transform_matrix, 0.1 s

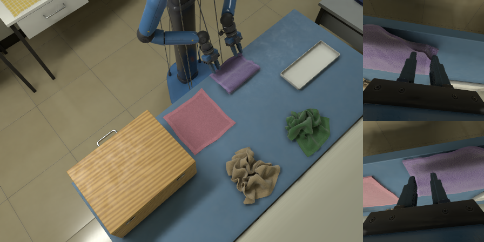R 293 -95 871, 52 0 -86, -3 100 -2, 30. L 294 90 871, 52 -1 -86, 4 100 2, 30. Base. Camera 1049 -875 2425, -37 23 -90, 65 76 -7
right matrix: -0.856 -0.027 0.517 0.293 -0.031 1.000 0.001 -0.095 -0.517 -0.016 -0.856 0.871; gripper: 0.030
left matrix: -0.855 0.038 0.517 0.294 0.041 0.999 -0.007 0.090 -0.517 0.015 -0.856 0.871; gripper: 0.030
base: 0.000 0.000 0.000

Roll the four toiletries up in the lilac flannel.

right matrix: -0.866 -0.142 0.480 0.299 -0.153 0.988 0.016 -0.093 -0.476 -0.060 -0.877 0.883; gripper: 0.045
left matrix: -0.868 0.153 0.473 0.300 0.159 0.987 -0.027 0.090 -0.471 0.052 -0.880 0.884; gripper: 0.045
